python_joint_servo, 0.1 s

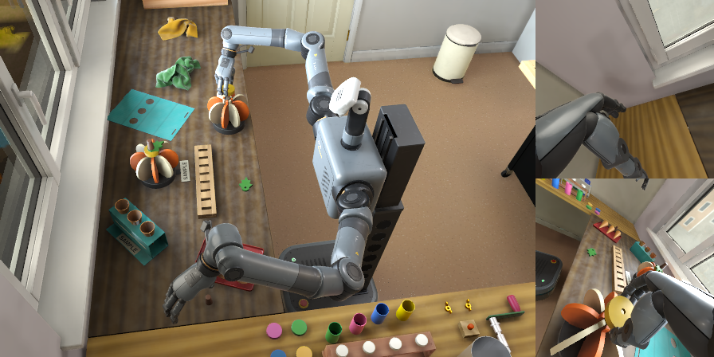R joints 90 117 -100 83 145 -80 -85, 400 -584 208, 1 0 -100, 50 86 1, 51, tips 17 13 123, 27 82 124, 6 80 124, -13 42 57. L joints 77 87 -40 70 -106 90 -156, 603 452 426, 0 0 -100, -91 -42 0, 96, tips 17 13 122, 29 -106 123, 6 -107 125, -18 -107 121. Torso joints 611. Base. Camera 519 968 1541, -12 -61 -78, -99 16 3
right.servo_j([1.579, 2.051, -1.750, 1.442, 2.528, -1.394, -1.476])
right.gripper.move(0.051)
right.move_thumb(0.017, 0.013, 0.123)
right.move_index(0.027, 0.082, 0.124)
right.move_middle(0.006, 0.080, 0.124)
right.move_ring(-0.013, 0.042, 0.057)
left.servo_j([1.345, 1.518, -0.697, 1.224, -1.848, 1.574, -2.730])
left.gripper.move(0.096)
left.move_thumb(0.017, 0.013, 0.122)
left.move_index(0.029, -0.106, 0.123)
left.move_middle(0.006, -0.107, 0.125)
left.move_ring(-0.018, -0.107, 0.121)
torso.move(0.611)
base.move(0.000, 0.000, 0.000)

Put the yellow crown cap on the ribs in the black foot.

right.servo_j([1.577, 2.051, -1.752, 1.443, 2.529, -1.391, -1.478])
right.gripper.move(0.037)
right.move_thumb(0.018, 0.029, 0.121)
right.move_index(0.026, 0.073, 0.124)
right.move_middle(0.006, 0.072, 0.123)
